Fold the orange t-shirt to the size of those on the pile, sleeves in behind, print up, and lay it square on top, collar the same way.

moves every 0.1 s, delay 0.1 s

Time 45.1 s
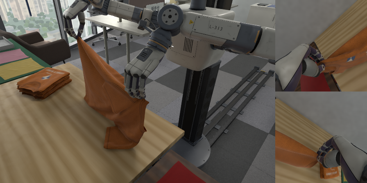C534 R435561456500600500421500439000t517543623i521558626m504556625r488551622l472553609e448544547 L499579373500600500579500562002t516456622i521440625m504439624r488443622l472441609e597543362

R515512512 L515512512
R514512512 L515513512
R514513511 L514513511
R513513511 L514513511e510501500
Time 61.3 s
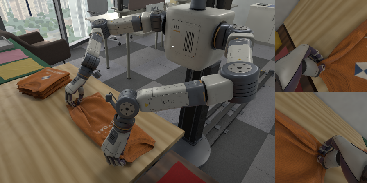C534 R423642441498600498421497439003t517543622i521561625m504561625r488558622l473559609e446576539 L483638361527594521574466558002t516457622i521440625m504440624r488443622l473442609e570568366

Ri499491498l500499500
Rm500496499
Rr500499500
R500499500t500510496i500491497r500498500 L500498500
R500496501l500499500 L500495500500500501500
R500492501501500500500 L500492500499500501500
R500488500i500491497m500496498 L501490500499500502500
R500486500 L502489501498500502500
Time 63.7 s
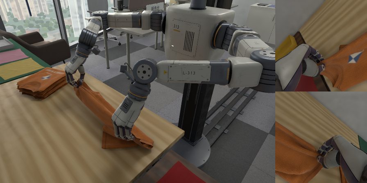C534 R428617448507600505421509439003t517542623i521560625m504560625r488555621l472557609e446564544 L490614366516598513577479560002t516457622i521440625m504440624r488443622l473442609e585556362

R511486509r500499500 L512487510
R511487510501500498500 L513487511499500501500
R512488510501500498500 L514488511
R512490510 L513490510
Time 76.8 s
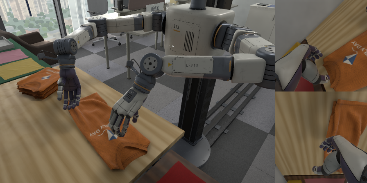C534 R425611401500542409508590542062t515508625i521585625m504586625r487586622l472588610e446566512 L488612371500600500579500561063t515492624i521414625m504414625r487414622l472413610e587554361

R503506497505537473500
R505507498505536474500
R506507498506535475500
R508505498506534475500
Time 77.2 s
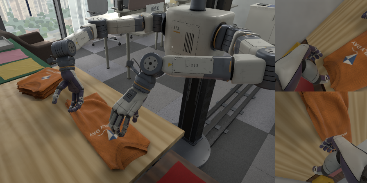C534 R425613400474552419557576530062t515508625i521585625m504586625r487586622l472588610e447566507 L488611371500600500579500561063t515492624i521414625m504414625r487414622l472413610e587554361

R510505498507533476500
R511505499508533476500
R512504499508531476500
R512503499508530477500
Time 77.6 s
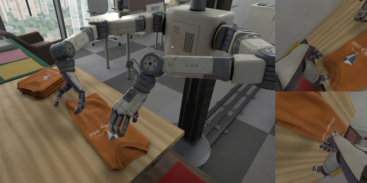C534 R429616400461569439586550502062t515508625i521585625m504586625r487586622l472588610e449567503 L488611371500600500579500561063t515492624i521414625m504414625r487414622l472413610e587554361

R513502498508529478500
R513501498508527480500
R513500498508525481500
R513500497508524482500
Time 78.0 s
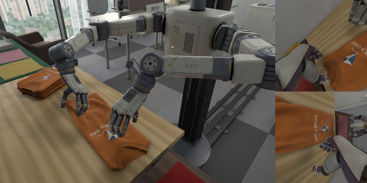C534 R433617400464584460593527474062t515508625i521585625m504586625r487586622l472588610e450567500 L488611371500600500579500561063t515492624i521414625m504414625r487414622l472413610e587554361

R513499497508522483500
R512499497508520484500
R511498497508518485500
R511498497507517486500
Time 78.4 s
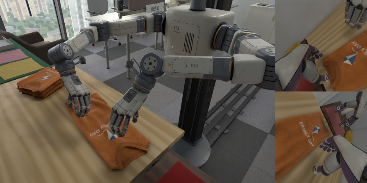C534 R439617400478596481583508445062t515508625i521585625m504586625r487586622l472588610e451567497 L488611371500600500579500561063t515492624i521414625m504414625r487414622l472413610e587554361

R509498497506515488500
R508498497505513490500
R507498498505511491500
R506498498504509492500
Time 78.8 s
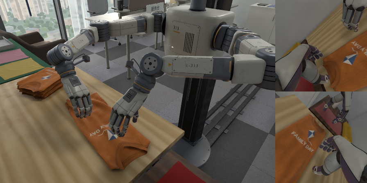C534 R443617399491599491572501431062t515508625i521585625m504586625r487586622l472588610e452567495 L488611371500600500579500561063t515492624i521414625m504414625r487414622l472413610e587554361

R505499498503507494500
R504499498502505496500
R502499499502504497500
R501499500
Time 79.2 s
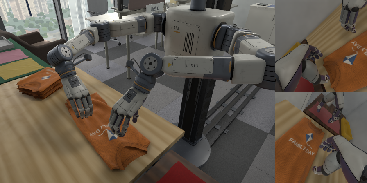C534 R445616399500600497563498423062t515508625i521585625m504586625r487586622l472588610e452567494 L488611371500600500579500561063t515492624i521414625m504414625r487414622l472413610e587554361

hold
hold
L499500503t500498500i500501500m500501500r500501500l500498499
R500502500 L497501515l500499499
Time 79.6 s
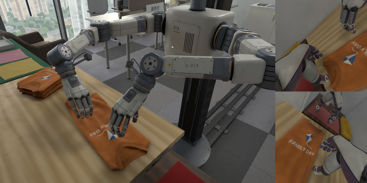C534 R446616399502600498561497421062t515508625i521585625m504586625r487586622l472588610e452566493 L488611371500600500579500561063t515492624i521415625m504414625r487414622l472413610e587554361

R499503500t500501500i500499500 L494503530r500502500l500501499
R499505500m500499500 L492505538t501494500i500503500m500502500r500502500l499500499e480497504
R499505499r500499500e502505500 L491506539t500497500m500503500r500503500l499498499
R499506499e501505498 L491506537t500494500i500503500m500502500l499499498
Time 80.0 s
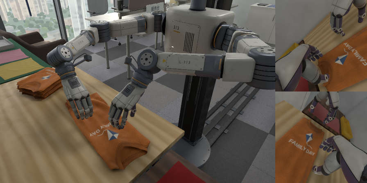C534 R446617399502600498561497421061t515509625i521585625m504585625r487586622l472588610e453567493 L485612382500600500579500561057t515488624i521417625m504416625r488416622l473417611e583554362

R500507499t500501500l501499500 L492508535499500501500t500499500i500502500m500503500r500502500l499497498
R499507499l500500499 L491509533t500495500i500503500m500501500l500501498
R500506499r500499500l500499500 L490509531t500500501m500503500r500502500
R500508500i500499500m500499500 L490510530t500495500i500503500m500501500r500502500l500502500e477502508
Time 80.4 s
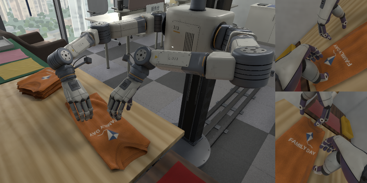C534 R445620398502600498561498421060t515509625i521585625m504585625r487585622l473587610e453569493 L483615394499600499579502561051t515485624i521419625m504419625r488418622l472416609e574555365

R500509500 L490511528t500501500m500503500r500503500l500502500e477502509
R499510500 L489512526i500501500r500502500e477504510
R499511500t500501500 L488514525t500501500m500501500r500502500l500502500e475509512
R499512499 L486516525500500501500i500501500m500501500e474510514
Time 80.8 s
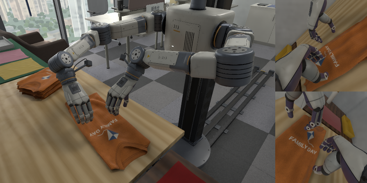C534 R445623398502600498561497421059t515510625i521584625m504584625r487584622l472586610e453570492 L478620406499600499579502561048t515484624i521422625m504422625r488421622l473419609e564556369

R500512499 L486517525r500502500l500502500
R500513500 L487520523t500495500i500503500m500502500
R499513500 L489519520499500500500t500499500i501500500m500501500r500502500l500502500
R499514500 L492519515t500494500i500503500m500502500
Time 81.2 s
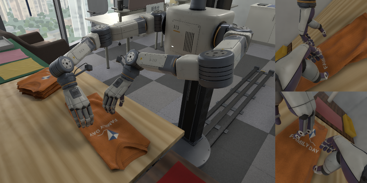C534 R445628398502600498561497421059t515510625i521584625m504584625r487584622l472586610e454572492 L473627415498600499579502562044t515482624i521424625m504423625r488423622l473421609e555561374

R500514499 L494517510t500501500i500501500
R500513499 L497516505500500501500
R500512500 L499515502
R500512500 L500514501t500501500
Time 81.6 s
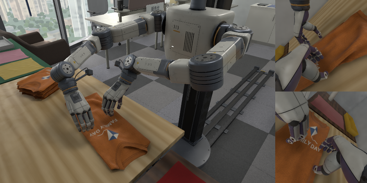C534 R445633398502600498561497421059t515510625i521584625m504584625r487584622l472586610e455575491 L471633419498600498579503562042t515481624i521425625m504424625r488424622l473422609e550565378

R500512500 L500513500e499505501
R500513500 L500512500e499504501
R500512500 L500511499e499503501
R500510500 L500510500
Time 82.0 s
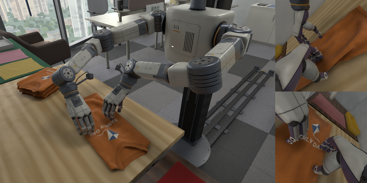C534 R445638398502600498561497421059t515510625i521584625m504584625r487584622l472586610e455578490 L471638419497600498579503561043t515482624i521425625m504424625r488424622l473422609e550568378

R500508500 L500508500
R500506500 L500506500
R500505500 L500504500
Rt500499500 L500503500
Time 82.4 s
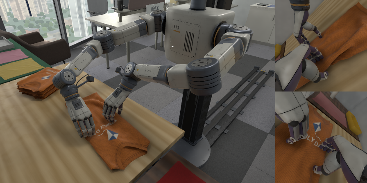C534 R445641398502600498561497421059t515510625i521584625m504584625r487584622l472586610e456579490 L471641419497600498579503561042t515482624i521425625m504425625r488424622l473422609e549570379

Li500499500
hold
Rt500501500
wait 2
Rt500503500i500498500m500497500r500497500l500498500 Lm500499501
R499503500499500499500t501507500i500497500m500498500r500494500l500494500 L500502500
Rt501514499i500493500m500497500
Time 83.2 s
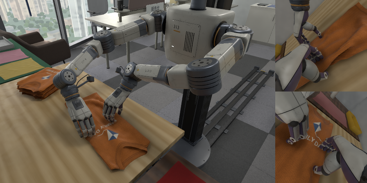C534 R445641398501600498561498421059t515510624i521583625m504584625r487584622l472586610e456579489 L471641419497600498579504561042t515482624i521425625m504425625r488424622l473422609e549570379

Rt501519498i500491499m500495499r500496500l500496499
R500503500t501518497i500491499m500494499r500496500l500497500 Li501499500
Rt501514498i500491499m500493499r500494500l500495500
Rt500506500m500494500r500493500l500493500
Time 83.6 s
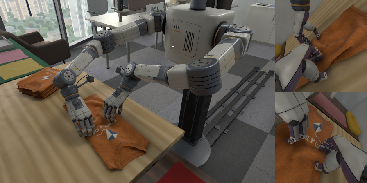C534 R445641398502600498561497421036t516526623i521575625m504578625r487578622l472579609e456580490 L471641419497600498579504561043t515482624i521424625m504425625r488424622l473422609e549570379

Rt500500501i500496500r500493500l500493500
Rt500497501i500499500r500496500l500496500 Lm499499501
Rt499493501i500502500m500501500r500501500l500501500
Rt499489502i500504501m500502501r500505500l500505500
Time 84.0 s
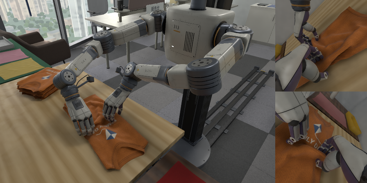C534 R445641398502600497561497421026t516531623i521570625m504572625r487570622l472572609e456580490 L471641419497600498579504561043t515482624i522424625m504425625r488424622l473422609e549570379

Rt499489502i500505501m500503501r500506500l500506500 Li499500500
Rt499489502i500504501
Rt500491501i500503500 Lm500498500
Rt500492500i500502500
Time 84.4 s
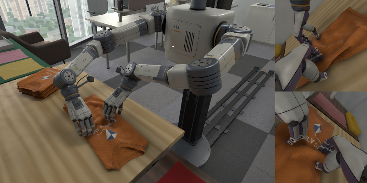C534 R445641398502600497561496421037t515523624i521574625m504575625r487575622l472577609e456580490 L471641419497600498579504561043t515482624i521424625m503425626r488424622l473422609e549570379

Rt500493500 Li500500501
Rt500499500i500499500m500499500r500495500l500496500 Lt500497500i500501500m500501500r500506500l500506500
Rt501508499i500496499m500498499r500494500l500494500 Lt501492499i500504500m500503500
Rt501515498i500493499m500496499 Lt500497499i500503499m500501500
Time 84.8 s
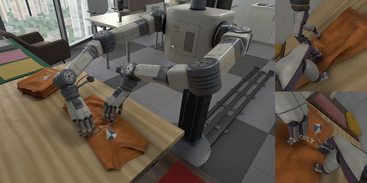C534 R445641398502600497561497421042t515518624i521575625m504575625r487575622l472577609e456580490 L471641419497600498579504561043t515482624i521424626m504424625r488425622l472423609e549570379

Rt502520496i500492499m500495499 Lt500492499i500506499m501502500r500503500l500503500
Rt501515497i500493499r500499500 L500502499t499500500i500501500m501500500
Rt501510498i500494499m500496500r500497500l500497500 Lt500494499i500504500m500502500
Rt500502500i500496500r500496500l500496500 Lt501488498i500507499m500504500r500502500l500501500
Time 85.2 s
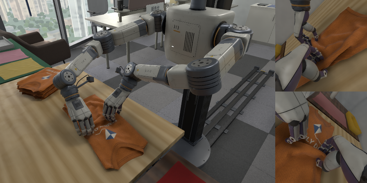C534 R445641398502600497561497421022t516533622i521569624m504571624r487570622l472572609e456580490 L471641419497600498579504561033t515475624i521428625m504426625r488430622l472428609e549570379

Rt499497501i500499500r500496500l500496500 L500502500t501486497i500508499
Lt501488497i500507498m500504499r500502500l500502500
Rt499493502i500501500r500501500l501501500 L500502500i500505499m500504499r500504500l500504500
Ri500502501m500501501r500499500l501498500 L499502500t500496499i500505499m500505500l500504500
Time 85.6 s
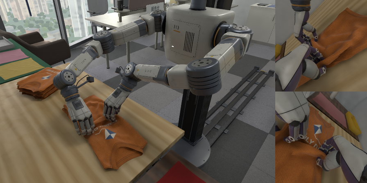C534 R445641398502600497561496421016t516536622i521566624m504568625r487566622l472568609e456580490 L471641419497600498579504561015t516462621i521435624m504430624r488432622l472430609e549570379

Rt500500501i500499500m500499500 Lr500503500
Rt500507499i500496500m500498500r500498500 Lt500499500i500503500r500502500l500502500
Rt501508498i500495499m500497499 L500501500t500502501i500501500r500502500l500502500
Rt501510497i500494499m500496499r500498500l500499500 Lt500498500i500503500m500502500r500503500l500503500
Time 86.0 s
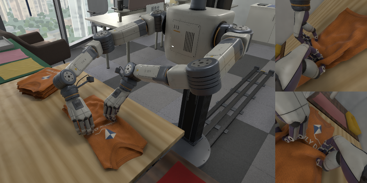C534 R445641398502600497561496421018t516534623i521566625m504568625r487565622l473566609e456580490 L471641419497600498579504561008t516459620i521438623m504434624r488436622l472434609e549570379

Ri500494499r500498500l500498500 Lt500499500i500502500
Rt500506498m500497500r500498500 L499502499t500495499i500504500m500503500
Rt500506499i499495499r500498500 Lt500495499i500504499m500503500r500502500l500501500
Rt500506498i499494498m500497499l500499500 Lt500494499i500505499r500502500l500502500
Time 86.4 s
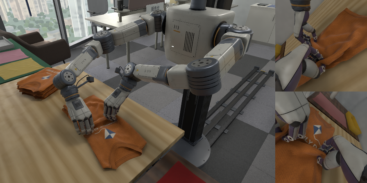C534 R445641398502600497561496421008t516541621i521563625m504564624r487563622l473564609e456580490 L470641419497600498579504561006t516459621i521440624m504436624r488438622l472437609e549570379

Rt500507498r500498500l500498500 Lm500503500r500503500
Ri500493498m501497499r500498500 L499502499t500494498i500505499l500502500
Lt500493498i500506499m500504500r500503500l500502500
hold
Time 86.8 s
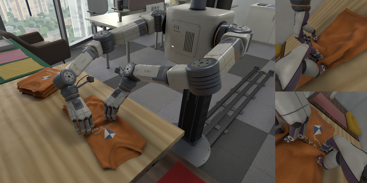C534 R445641398502600497561496421006t516542621i521562624m504563624r488560622l473562609e456580490 L470641418497600498579504561003t516458621i521441624m504439624r488441622l472439609e549570379

Rt500507498l500499500 Lt500492497i499506498m500503499r500502500l501502500
L499502499t500491497i499507498m500504499r500503499l501502500
Rt500508497
Rm500497500r500499500 Ll500501500
Li500508497l500501500
Lt500490496m500503499r500502500
Ri499493498l500499500 Ll500501500
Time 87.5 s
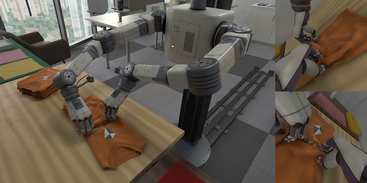C534 R445641398502600497561496421005t516542622i521562624m504562624r488559622l473561609e456580490 L470641418497600498579503561002t516458622i520441625m504440624r488443622l473442609e549570379

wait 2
Ri500492498
hold
R499500500m500497499 L500499500
R499497500 L500495500500500500500
R499494500t501509497r500499500 L500492500
R500492500 L500489500499500501500
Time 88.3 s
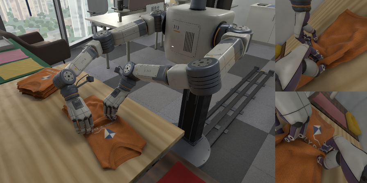C534 R445641398502600497561497421005t516542622i521561625m504562625r488559622l473560609e456580490 L470640418497600498579503561002t516458622i521441625m504441624r487444622l473443609e549570379

R501491500 L501488500
R501490500m500497499 L501488500499500501500
R500490499l500499500 L500488500
R500490499 L500487500499500501500
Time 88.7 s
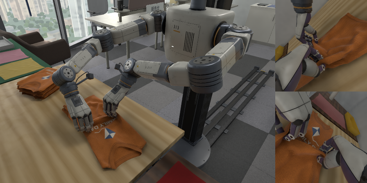C534 R445637398502600497561497421005t516542622i521562625m504562625r488558622l473560609e455578491 L470636418496600497579505561001t516458622i521441625m504441624r488445622l473443609e550567378

R500489500i500492498 L500487500
R500488500 L501487500499500501500e502490498
R500488500 L500486501499500501500e500489499
R500488500499500500500t500510496m500496499r500499500 L500485501499500502500e501490499
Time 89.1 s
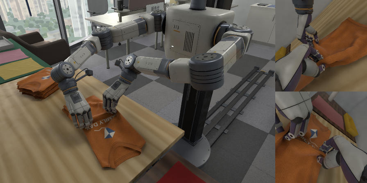C534 R445633398502600497561497421005t517541622i521561625m504561625r488558622l473559609e455576491 L470630418495600496579507561001t516458622i521441625m504441624r488445622l473443609e550565378

R500487500e498497504 L500485501499500502500e501492499
R499485500499500499500e498495503 L500484500498500502500e502491499
R500486500 L501484500498500502500e501490500
R500484500499500499500i499492497 L501483500498500502500
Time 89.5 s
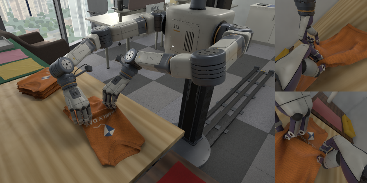C534 R445628398503600496561495421005t516541622i521561625m504561625r488557622l473559609e454574492 L470625418492599494579510561001t516457622i521441625m504441624r488445622l473443609e551561377

R500483500 L501482501498500502500
R500482500499500499500 L500481501498500502500
R500482500 L501482501498500502500
R500482500 L500482500498500502500
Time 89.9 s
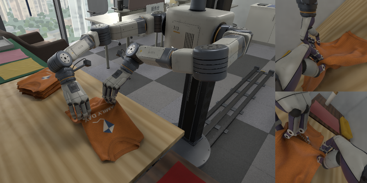C534 R445621398504600495561494421005t516542622i521561625m504561625r488557622l473559609e453571493 L470618418489599491578514561001t516457622i521441625m504441624r488445622l473443609e551557377

R500482500499500499500 L501482500498500502500
R500481500 L500481500498500503500
R499481501 L501481500
R500481501 L500481500499500502500e502487500
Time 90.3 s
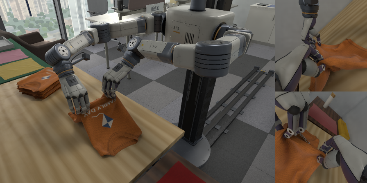C534 R445614398505600494561492421005t516542622i521561625m504561625r488557622l473559609e452568494 L470610418485598489578518560001t516457622i521441625m504441624r488445622l473443609e552554377

R500481500499500499500 L501481500498500502500
R500481500 L501481501498500502500
R499482500499500499500 L501482501498500502500
R500481500 L500481500498500502500
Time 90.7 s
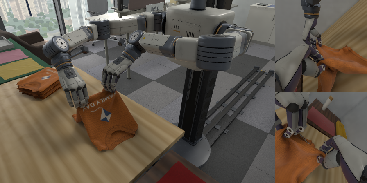C534 R445607398506600493561491421005t516542622i521561625m504561625r488557622l473559609e452564494 L471603418483598487577522560001t516457622i521441625m504441624r488445622l473443609e553549377

R500481500499500499500 L500481500498500503500
R500481500 L500481500
R500482500499500499500 L500482500499500502500
R500482500499500499500 L500482500498500502500e502488502
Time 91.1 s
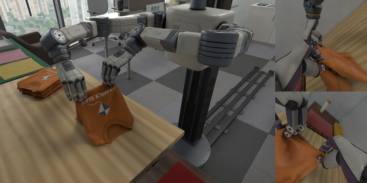C534 R445599398507599492561490421004t516542622i521561625m504561625r488557622l473559609e452561494 L470596418480597485577525559001t516457622i521441625m504441624r488445622l473443609e554546377

R500483500498501499500 L501483501498500503500e502488502
R500483501498501499500 L501483501498500502500
R500482501498501499500 L501482501498500502500
R500482500498501498500 L500482500498500502500
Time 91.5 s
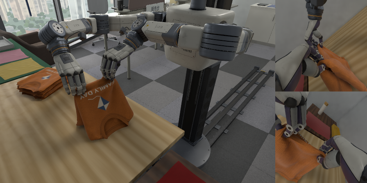C534 R445593398508599490560487421004t516542622i521561625m504561625r488557622l473559609e452558495 L470590418477596483576529559001t516457622i521441625m504441624r488445622l473443609e555542378

R499482500498501498500 L500482500498500502500
R499483500498501499500 L500482500498500502500
R499482500498501499500 L500482500498500503500
R500482501498501499500 L501483501
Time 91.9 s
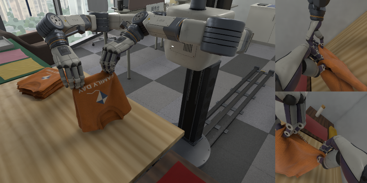C534 R445586398509599487559484421004t516542622i521561625m504561625r488557622l473559609e452556496 L470582418474594480575533558001t516457622i521441625m504441624r488445622l473443609e555539378

R500482501498501498500 L501482500499500502500e503489503
R500483501 L500482500498500502500
R500483500498501498500 L500482500498500503500
R500482500 L500483501498500503500
